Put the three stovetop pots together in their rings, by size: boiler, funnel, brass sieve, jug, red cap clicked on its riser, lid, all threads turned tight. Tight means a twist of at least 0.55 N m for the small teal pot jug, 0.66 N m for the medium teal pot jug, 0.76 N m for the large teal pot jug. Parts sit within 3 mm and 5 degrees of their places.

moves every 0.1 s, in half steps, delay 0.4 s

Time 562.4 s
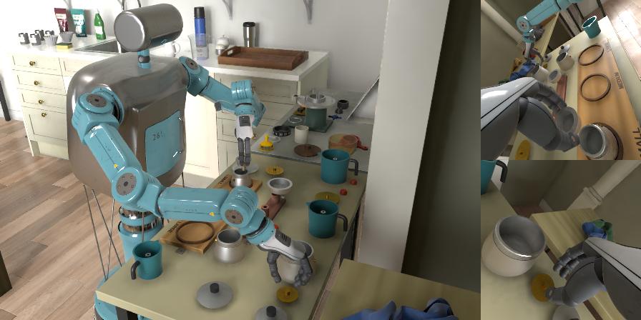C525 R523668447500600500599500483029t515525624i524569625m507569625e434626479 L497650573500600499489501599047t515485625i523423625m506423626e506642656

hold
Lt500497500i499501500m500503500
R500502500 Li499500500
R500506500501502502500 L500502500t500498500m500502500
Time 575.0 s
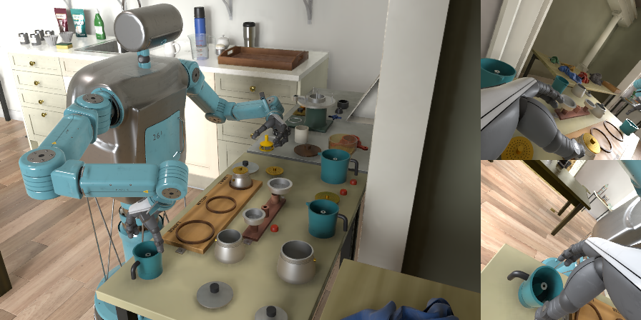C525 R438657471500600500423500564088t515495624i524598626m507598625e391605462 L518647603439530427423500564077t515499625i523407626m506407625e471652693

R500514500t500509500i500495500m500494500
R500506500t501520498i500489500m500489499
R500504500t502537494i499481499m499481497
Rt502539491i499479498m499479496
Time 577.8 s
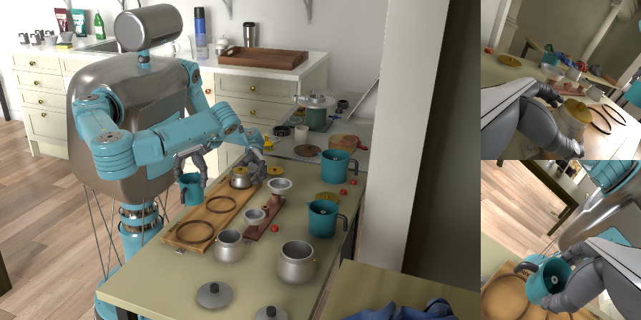C525 R464640519500600499415500553062t516510625i524588626m506587625e428598469 L498671579439531427423500564077t515499625i523407626m506407625e458664682

R552492597500494500500e571494581 Li500504500m500505500
R554492596500494500500e566494588 Li500504500m500505500
R555492598501494497500e558492594 Lt500497500i500504500m500499500
R552496597501494497500e551494600 Li500504500m500499500
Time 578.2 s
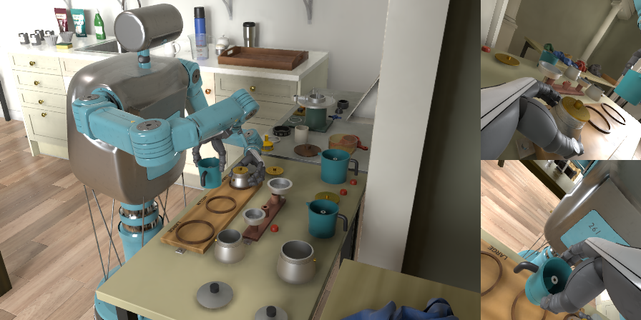C525 R476639540500600500413500550062t516510625i524588626m506587625e446596482 L497672578439531427423500564070t515497625i523412626m506412625e458664681

R551504593501494497500e541488602 Li500504500
R546512584500494500500e533484602 Lt500497500i500505500
R534520557e520494575 Li500499500
R519526531501498497500 Lt500501500i501500500m500501500
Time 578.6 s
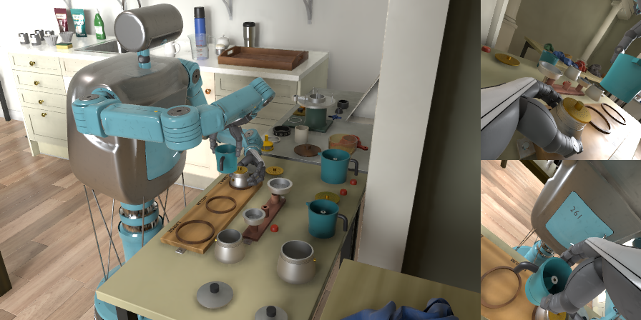C525 R487637561500600500411500546062t516510625i524588626m506587625e461595501 L497672578439531427423500564063t515494625i523417626m506414625e458664681

R509518509 Lt501486499i500508499m500508499
Lt502470495i499517497m500516497
R500500500 Lt503458490i498521496m499521495
hold
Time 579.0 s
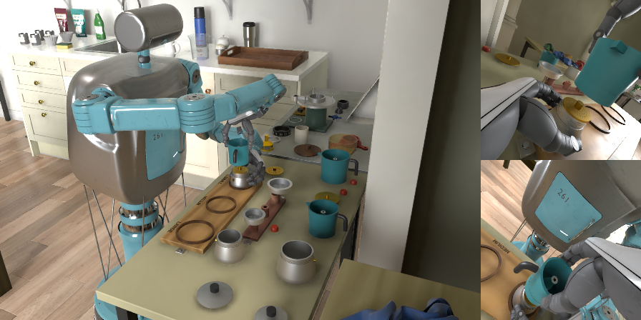C525 R496641577499600499410499543062t516510625i524588626m506587625e468593522 L497672578439531427423500564062t515492625i524418626m506413625e458664681

R500502500 Lt502458489i498523496m499523495
R500514500
R499524503
R499520503
R498510501
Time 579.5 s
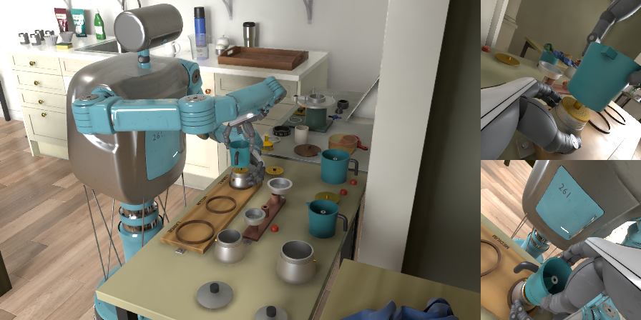C525 R496642577500600500410500543062t516510625i524588626m506587625e469594524 L497672578439531427423500564056t516489625i524420625m506415625e458664681

R500506500
R500508500
R500508500
R500508500
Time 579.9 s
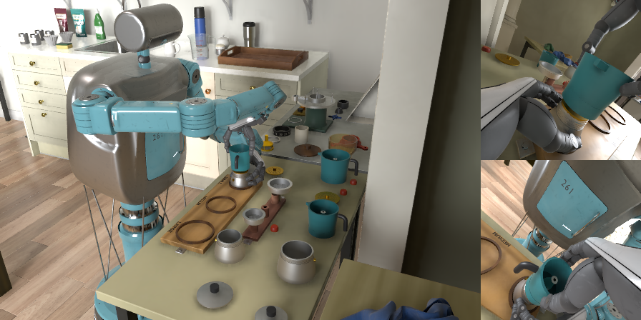C525 R496646578500600500410500543062t516510625i524588626m506587625e469597524 L497672578439531427423500564056t516490625i524421625m506416625e458664681

R500508500
R500510500
R500512500
R500512500
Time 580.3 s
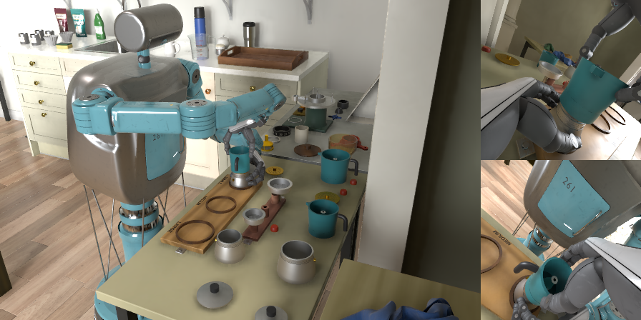C525 R496648578500600500410500543062t516510625i524588626m506587625e469598524 L497672578439531427423500564056t516490625i524421626m506416625e458664681

hold
R502512499
hold
hold
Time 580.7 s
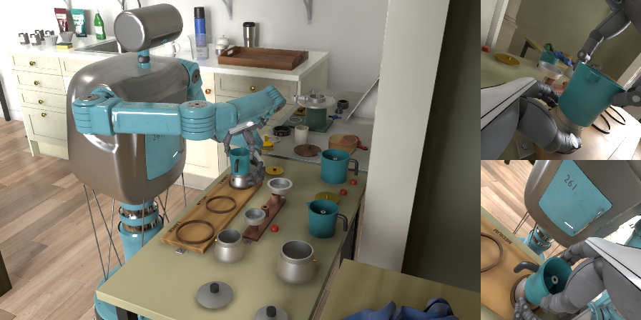C525 R496650578500600500410500543062t516510625i524587626m506587625e469599524 L497672578439531427423500564056t516489625i524421626m506416625e458664681

R505508496
R507504497
R505504502
R498500510
R492500506
R488500499
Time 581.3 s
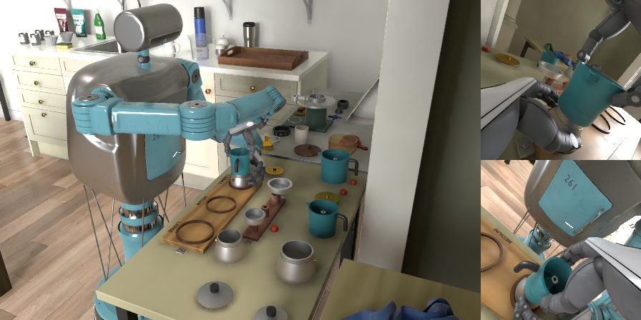C525 R496650578500600500409500543062t516510624i524588626m506587625e469599524 L497672578439531427423500564056t516489625i524421626m506416625e458664681

R493500490
R499500489
R505504496
R506504504e502496510 Lt501458488i497523495m500523494
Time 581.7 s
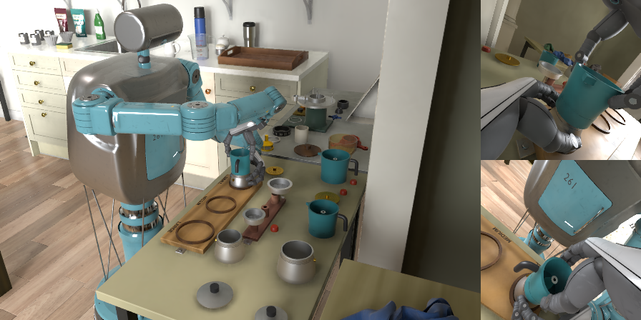C525 R496650579500600500410500543062t516510624i524587626m506587625e469599524 L497672578439531427423500564056t516489625i525421626m506416625e458664681

hold
R501500502
hold
hold
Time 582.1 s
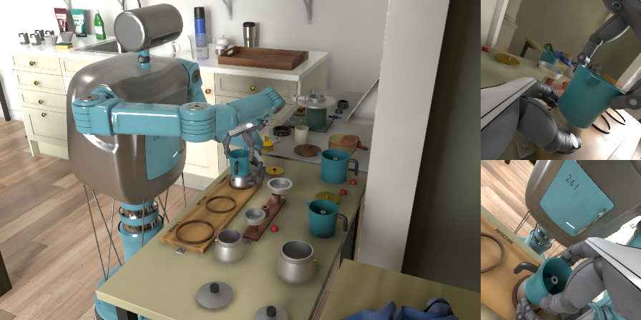C525 R496651577501600500410500543062t515510624i524587626m506586625e469600523 L497672578439531427423500564056t516489625i525421626m506416625e458664681

R500500500500524500500
R500500500500552500500
R499500498500580500500e478498420
R499500498499598498500
R499502498499608498500e458480402
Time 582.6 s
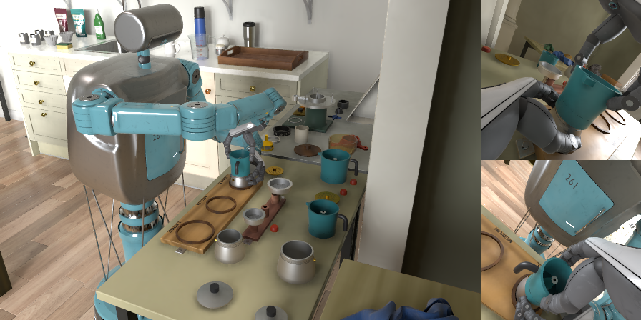C525 R496651578500600500410500543062t515510624i524587626m506586625e469599524 L497672578439531427423500564056t515489625i524421626m507416625e458664681

R501502497502608499500
R499500498502600499500e461450436
R500500500500592500500e470422465
R500500500500582500500e480404494
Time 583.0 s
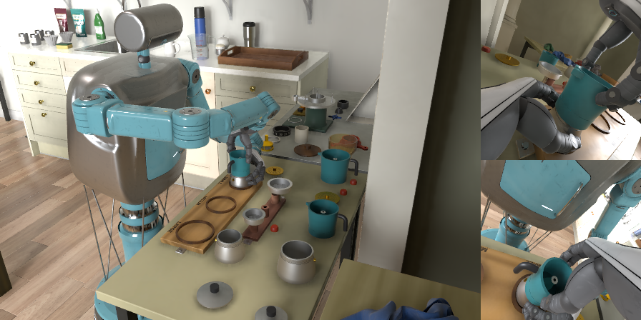C525 R496651578500600499444501583062t515510624i524587626m506586625e464599509 L497672578439531427423500564056t515489625i524421626m507416625e458664681

R500500500500568500500
R500500500500556500500
R500500500500552500500e493432532
R498502501501556502500e498472514 L500502500
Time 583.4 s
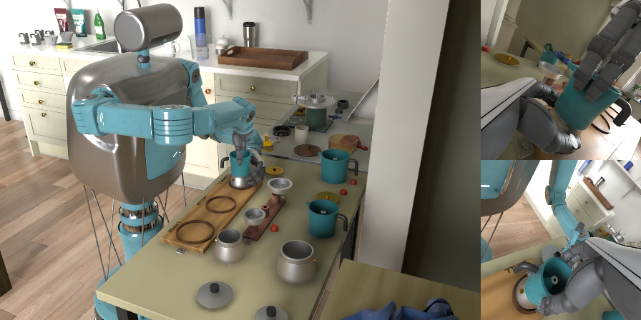C525 R496651577500600499514501599062t515510624i524587626m506586625e456588495 L497672578439531427423500564056t515489624i524421626m507416625e458664681

R498502501501564502500e507530492 Le498498501
R500502500500574500500e517568485
R502500499500584500500
R501500502500598500500
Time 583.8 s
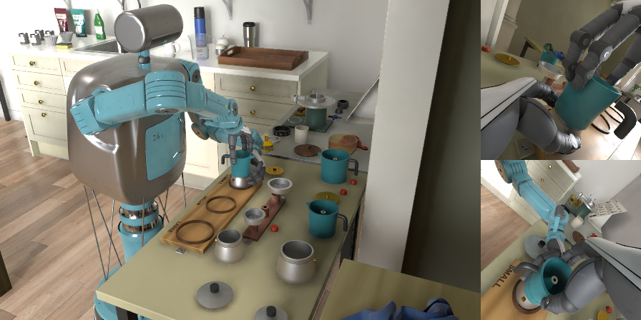C525 R496651577501600499555500583062t515510624i524587626m506586625e454570499 L497672578439531427423500564056t515489624i524421626m507416625e458664681

R501500502500608500500
R501500502500610500500
R501500502500610500500e543558582
R501500502500612500500e538586581
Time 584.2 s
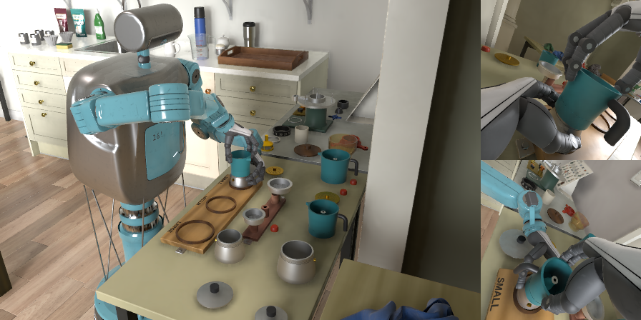C525 R495651577500600500589500545062t515510624i524587626m506586625e456579499 L497672578439531427423500564056t515490624i524421626m507416625e458664681

R500502500501604502500t502524497i498488499m501488498
R500502500498584501500t500502500i500499500m500499500
R500500500498556501500t500499500i500501500m500501500
R498500501501526502500t500499500i500502500m499502500
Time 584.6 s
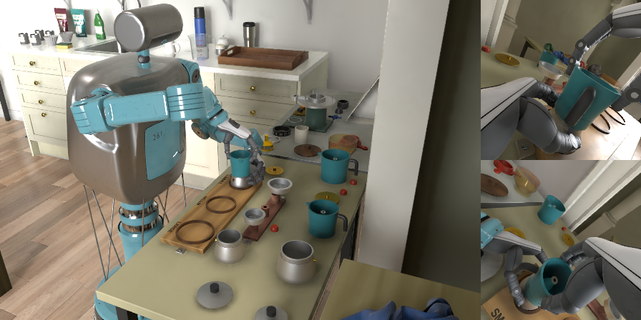C525 R495651578501600500595499469062t515510624i524587626m506586625e465585514 L497672578439531427423500564056t515489624i524421626m507416625e458664681

R498488501501508502500t501499500i500502500m500502500
R500466500t501499500i500503500m500502500e498466501
R500458500500490500500t501491499i500509500m500508500e496448495
R500474500500468500500t501487499i500512500m500512500e492458479
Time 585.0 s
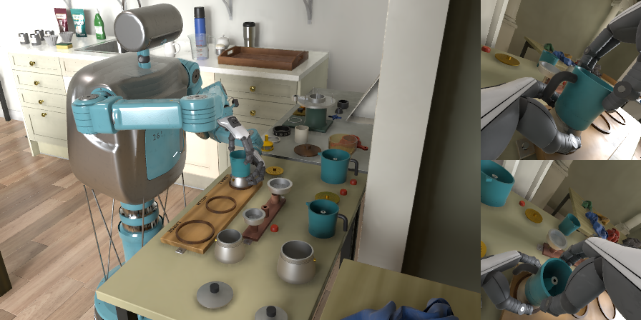C525 R495652578501600500560499420065t514507624i524588626m506587625e469595527 L497672578439531427423500564056t515489624i524421626m507416625e458664681

R499492498500444500500t501492500i500508500m500508500
R501500497500420500500t500498500i500501499m500501500e485496436
R502502499500406500500i500496500m500496500
R500500500500402500500t500502500i500496499
